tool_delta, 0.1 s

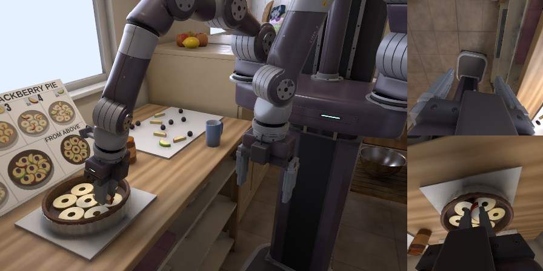R -237 426 579, -24 96 12, -44 0 -90, 21. L 131 359 521, 0 100 0, -81 0 59, 94. Base. Camera 502, 0 42 91, 100 0 0

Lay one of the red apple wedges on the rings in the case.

R500499504500500500496 L500500500500500500500 B500500500
